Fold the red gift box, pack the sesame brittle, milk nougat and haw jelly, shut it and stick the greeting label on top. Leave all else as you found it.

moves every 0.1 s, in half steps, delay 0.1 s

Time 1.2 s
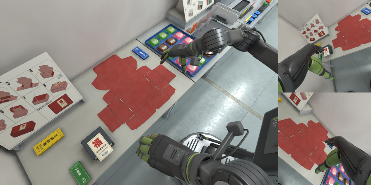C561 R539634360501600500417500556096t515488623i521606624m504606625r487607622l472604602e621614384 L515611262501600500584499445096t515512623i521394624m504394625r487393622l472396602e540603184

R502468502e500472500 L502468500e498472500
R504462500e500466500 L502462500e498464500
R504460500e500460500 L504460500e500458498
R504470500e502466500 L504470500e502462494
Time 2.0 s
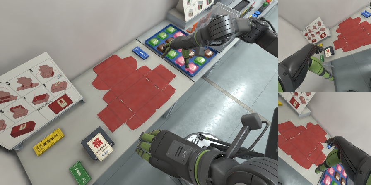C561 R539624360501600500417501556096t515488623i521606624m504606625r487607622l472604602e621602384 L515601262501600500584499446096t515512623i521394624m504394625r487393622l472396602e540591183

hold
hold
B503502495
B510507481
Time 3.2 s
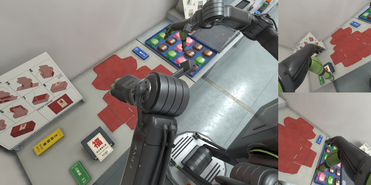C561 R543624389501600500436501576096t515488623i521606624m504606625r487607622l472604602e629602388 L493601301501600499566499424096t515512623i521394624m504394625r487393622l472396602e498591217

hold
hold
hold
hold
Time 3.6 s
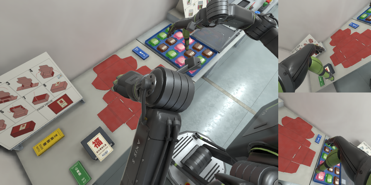C561 R546623389500600500436500577096t515488623i521606624m504606625r487607622l472604602e630602389 L495600301500600500565500424096t515512623i521394624m504394625r487393622l472396602e495591219

hold
hold
hold
hold
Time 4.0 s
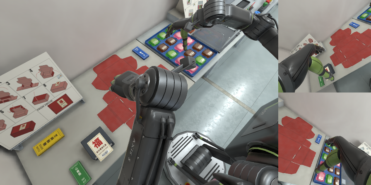C561 R544623389501600500436501577096t515488623i521606624m504606625r487607622l472604602e629602389 L494601302501600500565499424096t515512623i521394624m504394625r487393622l472396602e495591219

hold
hold
R500500498
R500502494496502502500
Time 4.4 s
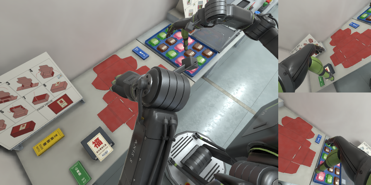C561 R544623389501600500436500577096t515488623i521606624m504606625r487607622l472604602e630602389 L494600302501600500565499424096t515512623i521394624m504394625r487393622l472396602e495591219

R498506490492502506500e500504500 L504498500
R497510484486504507500e506500502
R495512478482506507500e506498502
R493514472478508509500e506502502
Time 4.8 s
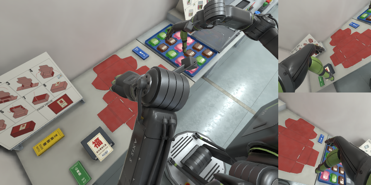C561 R543625386497600492438504578096t515488623i521606624m504606625r487607622l472604602e630603389 L494601302501600500565499424096t515512623i521394624m504394625r487393622l472396602e495591219

R492518466473510511500e508504502
R492520460467512512500e508508502
R490520455461514512500e508506502
R492522450455518510500e508508502
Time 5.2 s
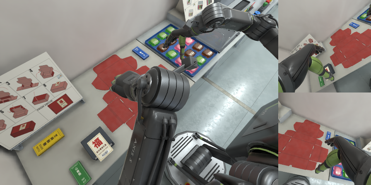C561 R540630377487595471444517581096t515488623i521606624m504606625r487607622l472604602e631603389 L494601302501600500565499424096t515512623i521394624m504394625r487393622l472396602e495591219

R493518444451522510500e508504502
R495518442446526507500e510508502
R495514442440530505500e510508502
R497512440436534503500e512508503
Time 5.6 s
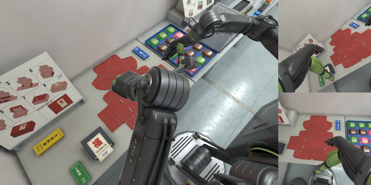C561 R537633364473576441457545578096t515488623i521606624m504606625r487607622l472604602e634605390 L494600302501600500565499424096t515512623i521394624m504394625r487393622l472396602e495591219

R499506440430540499500e512508503
R499502444426544493500e512508503
R500502448421546486500e512508503
R500496454417548480500e514508503
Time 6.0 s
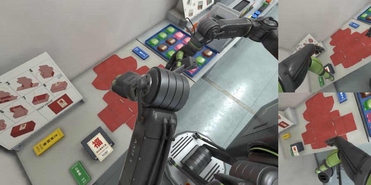C561 R535634350452539422480582554096t515488623i521606624m504606625r487607622l472604602e637606391 L494601302501600500565499424096t515512623i521394624m504394625r487393622l472396602e495591219

R500494462413552476500e516508503
R495490470405558470500e516506503
R489480477397560467500e516508503
R476464489393558469500e510514500
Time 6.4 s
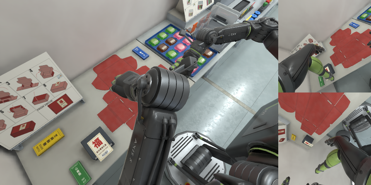C561 R532631342424500435509599489096t515488623i521606624m504606625r487607622l472604602e641608391 L494601302501600500565499424096t515512623i521394624m504394625r487393622l472396602e495591219

R460446506395552479500e500518498
R445428525402550493500e488520495
R438424547412552500500e488522495
R439428567418552502500e480522493
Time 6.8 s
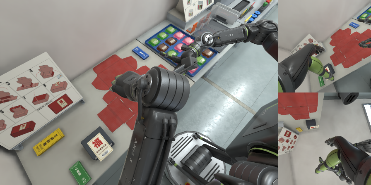C561 R521618347404476482500562421096t515488623i521606624m504606625r487607622l472604602e641610391 L494601302501600500565499424096t515512623i521394624m504394625r487393622l472396602e495591219

R446446586420554498500e480518493
R453476596422554490500e478514493
R463506600425554482500e482502495
R473532597425554474500e480496495
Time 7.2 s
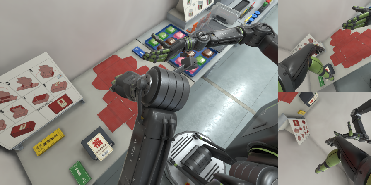C561 R509610368407487535464508407096t515488623i521606624m504606625r487607622l472604602e637613390 L494601302501600500565499424096t515512623i521394624m504394625r487393622l472396602e495591219

R486550591425554468500e478494495
R498568582427552467500e482484497
R511574573429552467500e482480497
R521574559436552465500
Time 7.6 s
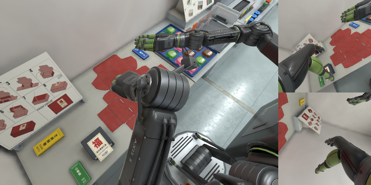C561 R507625389431536563428474435096t515488623i521606624m504606625r487607622l472604602e633611389 L494601302501600500565499424096t515512623i521394624m504394625r487393622l472396602e495591219

R532576546440550465500
R540572534441550467500e482484495
R547566524445548469500e486476497
R549558514447548471500e488474497
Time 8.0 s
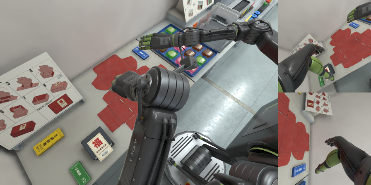C561 R516643398469578555405476481096t515488623i521606624m504606625r487607622l472604602e629608388 L494600302501600500565499424096t515512623i521394624m504394625r487393622l472396602e495591219

R552552508449550476500e488484495 Le500498500
R550540502451550480500e488484495 Le500494498
R546536500455548482500e490484498
R542530500461546484500e490488498
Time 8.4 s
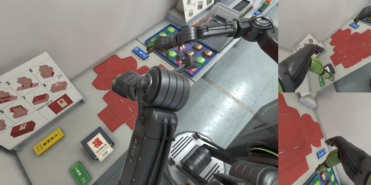C561 R528656399500596526403494524096t515488623i521606624m504606625r487607622l472604602e627603388 L494601302501600500565499424096t515512623i521394624m504394625r487393622l472396602e495591220

R536518498467544488500e490488498
R532514496470540491500e492488498 Le500498498
R526512495476534491500e496492498
R522506497480528493500e494494498 Le498506506
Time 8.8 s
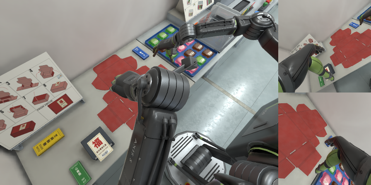C561 R535661397513599499416511553096t515488623i521606624m504606625r487607622l472604602e626600388 L494601302501600500565499424096t515512623i521394624m504394625r487393622l472396602e495590219

R516502499486522495500e494494498
R514504499490516496500e496496498
R510496498494508498500
R506498500498504498500
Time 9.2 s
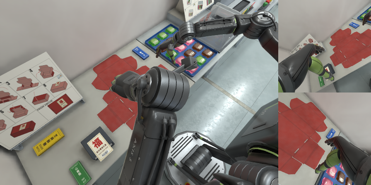C561 R538662396515598487426520564096t515488623i521606624m504606625r487607622l472604602e626599387 L494601302501600500565499424096t515512623i521394624m504394625r487393622l472396602e495591220

R504498500
hold
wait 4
R504496500
hold
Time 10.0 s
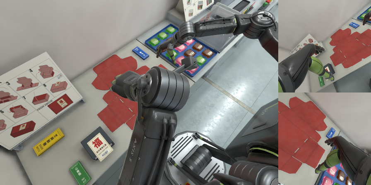C561 R539662396516598487427521565096t515488623i521606624m504606625r487607622l472604602e626599387 L494601302501600500565499424096t515512623i521394624m504394625r487393622l472396602e495591220

R504496498
hold
hold
Lt514494501i500501500m500506500r500506500l500504502
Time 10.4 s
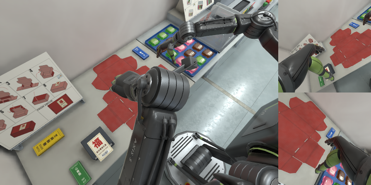C561 R539661396516598487426521564096t515488623i521606624m504606625r487607622l472604602e626598387 L494601302501600500565499424096t515512623i521394624m504394625r487393622l472396602e495591220

Lt522484501
Lt520471502i500503501m500505500r500505500l500503502
Lt512459499i500505501
Lt507456493
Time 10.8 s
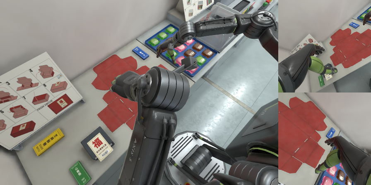C561 R539661396516598487426521565096t515488623i521606624m504606625r487607622l472604602e626598387 L494601302501600500565499424077t536491625i521396625m504400625r488399622l472399604e495591220

Lt504456485
Lt501459478
Lt497465473
Lt495475474
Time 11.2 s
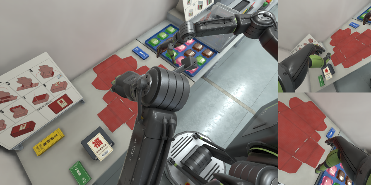C561 R539661396516598487427521565096t515488623i521606624m504606625r487607622l472604602e626598387 L494601302501600500565499424020t541435608i521401625m504400625r488399622l472400605e495591220

hold
Lt500496491
Lt509498493
Lt512497492
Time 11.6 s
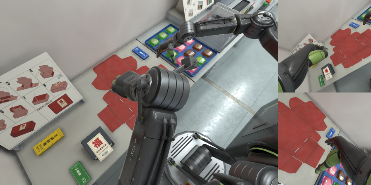C561 R539661396516598487426521565096t515488623i521606624m504606625r487607622l472604602e626598387 L494601302501600500565499424002t539417586i521401625m504400625r488399622l472403606e495591220

Lt511496491
L504496500t507497492
L506496500
R504498500 L506496498
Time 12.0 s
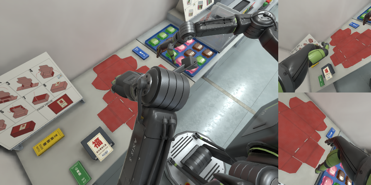C561 R539661396516598487426521565096t515488623i521606624m504606625r487607622l472604602e626598387 L494600302501600500565499424000t552412575i521401625m504400625r488399622l473403606e495591220

Lt501499498
hold
hold
Rt522513500i501510496m500516496r498516493l497507495
Rt522521501i502508496m500519494r497518492l496505497
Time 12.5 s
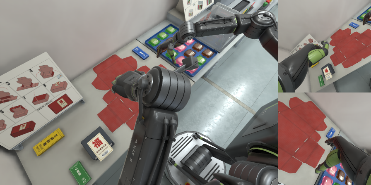C561 R539661396516598487426521565096t515488623i521606624m504606625r487607622l472604602e626598387 L494600302501600500565499424000t554411573i521401625m504400625r488399622l473403606e495591220

Rt518536501i503507496m501519493r497517491l495505497
Rt508542496i502507496m501518491r497516489l496505496
Rt504544489m500516491r498516488l497505496
Rt502542482i501508496m500513492r499513490l498505496
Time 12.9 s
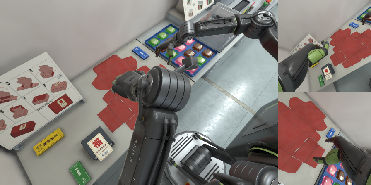C561 R539661396516598487427521565082t538523625i523612622m505630617r484628611l467610599e626598387 L494600302501600500565499424000t554411572i521401625m504400625r488399622l473403606e495591220

Rt500537477i501507496m500509495r499508493l498505496
Rt497530475i501507496m500506496r499506495l498505496
Rt498520478i501507495m500506496l498505495
Rt504511482m500506495l498505495
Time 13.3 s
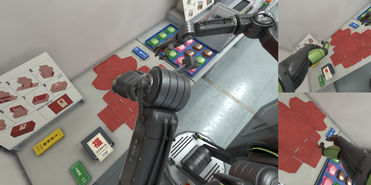C561 R539661396516598487427521565043t542573600i524618619m504645609r482643599l465615594e626598387 L494600302501600500565499424000t554411572i521401625m504400625r488399622l473403606e495591220

Rt509506487i501507495l498505495 Lt499500500
Rt509504489i500507495m500504496r500501499l498504495
R502500500t508504490i500507495r500501498l498504495 L500502502
R502510500t505504491i500507495m500502498l499504495 L485534513t501500500
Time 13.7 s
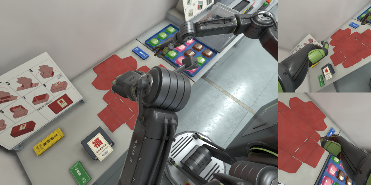C561 R539661396516598487426521565036t549585579i525622616m504651604r482645598l462621588e626598387 L494600302501600500565499424000t553411572i521401625m504400625r488399622l473403606e495591220

R504520500t504504493i501507495r500501498l499504495 L467570524
R502526500t502503495i501507495r500503496l500502498 L459586528
R502526500i501507495r500504495 L459584528e500522492
R504526498i501506494l500499501 L459584528502502500500
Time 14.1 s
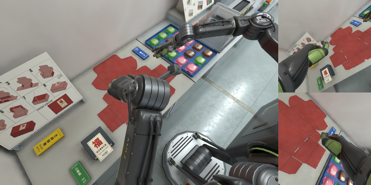C561 R539665396516598487427521565036t555590569i525629612m504653602r482644599l461625583e626601387 L488613306501600499565499424000t554411572i521401625m504400625r488399622l473403606e495596219

R504526498i501506494l500499501 L459584528
R504526500i501506494r500501499 L461586528
R502524500i500506494 L461586530
R502526500i500506494 L459586530
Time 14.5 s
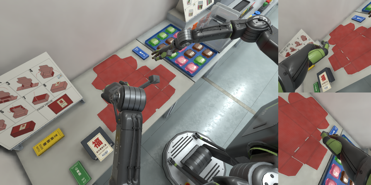C561 R539671396516598487426521564037t555591568i526633608m504653602r482646596l461624584e625604387 L478632312501600500564499423000t554411572i521401625m504400625r488399622l472403606e495601219

R502526500498500502500t499500499i500506494 L459584530502502502500
R502524500i501506494 L459584530
R504524498t499499499i501506493 L459584530t499500500e492520536
R504526498t499499500i501505494 L457586530e494526536
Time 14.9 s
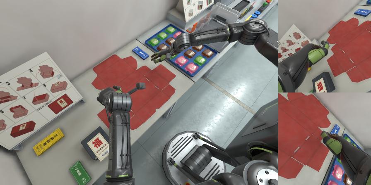C561 R539678396515598486426521564040t554591567i526638603m504653602r482647596l461624585e625607387 L469652319501600500563499423000t554411572i521401625m504400625r488399622l472402606e493607224

R504526500t501500500i501505493 L457584530e494528544
R502526500 L459586530e496532550
R502526498 L459584530
R502524500i500504495 L459584530502502502500
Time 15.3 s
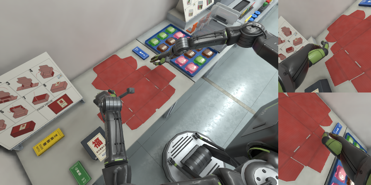C561 R539684396516598486426521564042t554591568i527642599m504653602r482647596l461624585e624611386 L459671325501600500563499423000t553411572i521401625m504400625r488399622l472402606e492613233

R504524500 L461578528
R504514500 L477548517
Rt501500501i500501499
hold
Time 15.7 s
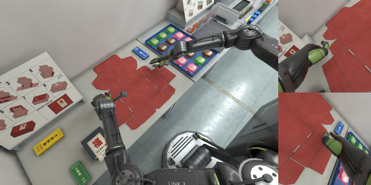C561 R539689396516598486426521564043t555591568i527645595m504653602r482647596l461624585e624614386 L451688331501600500563499422000t553411572i521401625m504400625r488399622l472402606e493620243

Rt500499500 L502494500
Rt499500499i500499500
R502502500 L502502502
R500528500i500498501e488514491 L504526500
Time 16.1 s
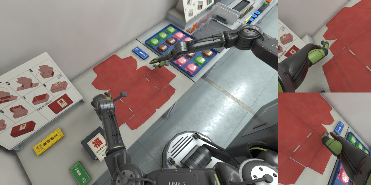C561 R539689396515598486426521564043t555591568i527645595m504653602r482647596l461624585e624614386 L450687331500600500563500422000t553411572i521401625m504400625r488399622l472402605e493620243

R502552498i500499501e484524489 L504552498
R502556496t501500501 L504554498
R504542492 L510542496
R511524478 L524520493
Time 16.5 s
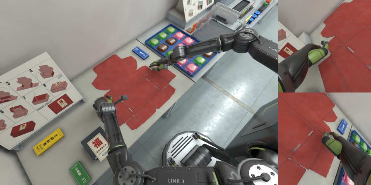C561 R539698396516598486426521564042t555591567i527643596m504653602r482647596l461624585e622618384 L451697330500600500563500422000t553411572i521401625m504400625r488399622l472401605e494624245

R520512465t499500500 L541510486
R534502458 L549502474
R546498458 L554500464e500492460
R552498458m500499501 L554496462
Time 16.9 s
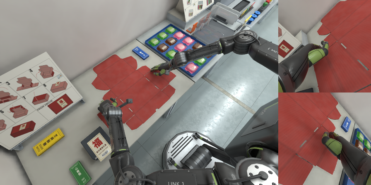C561 R542702389515598486426521564042t555591568i527643597m504654601r482647596l461624585e625620385 L458700327500600500563500422000t553411572i521401625m504400625r488399622l472401605e495626240

R552500458t502500500m500500501 L556498463
R552500460t501500500e533496512 L556500463
R552498460e530496509 L554498460
R554498460t499500500m500498502e534496510 L554498460
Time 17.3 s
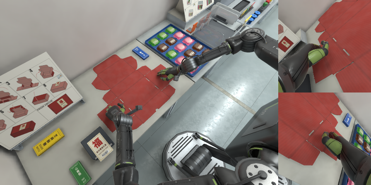C561 R553702380515598486426520564043t556591568i527643597m504654601r482647596l461624585e634619388 L469700319500600500563501422000t553411572i521401625m504400625r488399622l472401605e495624229

R556500459m500499501 L554498460
R554500462m500499500 L552498462
R550500464 L550498462
R541500470t501500500 L541498470
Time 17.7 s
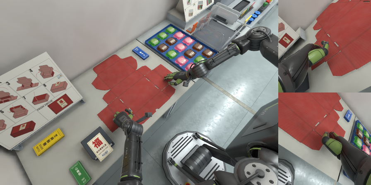C561 R564702372515598486426520564042t555591568i527643597m504653602r482647596l461624585e641619390 L480700310500600500563501422000t553411572i521401625m504400625r488399622l472401605e497622220

R531500479 L531498479
R517498489t500499500 L517498489
Rt499500500m500500501 L508498496
Rm500497504
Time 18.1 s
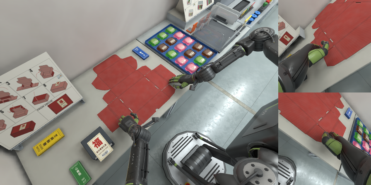C561 R571702367515598486426521564042t555591568i527643597m504653601r482647596l461624585e646620390 L487700305500600500563501422000t553411572i521401625m504400625r488399622l472401605e499622216

Rm499496506
Rm499497504
Rt501500500m500498503
R496492508m500499501 L492488506
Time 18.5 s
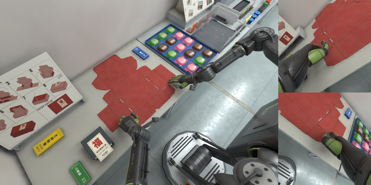C561 R571701367515598486426520564042t554591568i527643597m504652604r482647596l461624585e646620390 L487700305500600500563500422000t553411572i521401625m504400625r488399622l472401605e499622216

R479476521t500500499m501503495 L473472519
R458470538m501506492e472474501 L452470534
R439482555m501506493e460476498 L434482549
R429494565m500504494 L421492556
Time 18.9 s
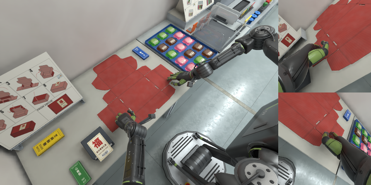C561 R566698371515598486426521564042t555591567i527643597m505653603r482647596l461624585e643617390 L481696309500600500563500422000t553411572i521401625m504400625r488399622l472401605e497621219

R427496569m500501498 L417496558e485506567
R427494569t501500501m499497503 L417494558
R429496567 L419494558
R437504557t500500501 L430504551
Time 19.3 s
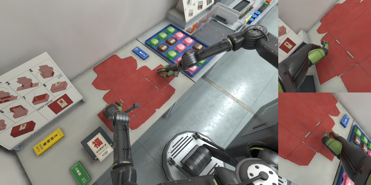C561 R549697386516598485426522564043t555591567i527643597m505655599r482647596l461624585e631616388 L463696322501600500563500422000t553411572i521401625m504400625r488399622l472401605e494622233

R454518542t499500500 L446518538
R475528523 L469526521
R494528506 L494526506
R502520496 L506518498
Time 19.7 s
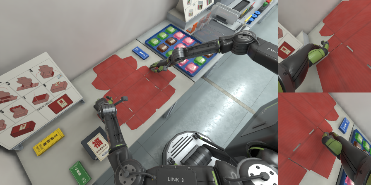C561 R539701396516598485426522564042t555591568i527643597m504653602r482647596l461624585e621620383 L450700331501600500563499422000t553411572i521401625m504400625r488399622l472401605e495626246

Rt502500500 L506506496
Rt501500500m502499502
R504504500m503498503 Lm500503501
Rt499500500m503497504e494496498 Lm500504501
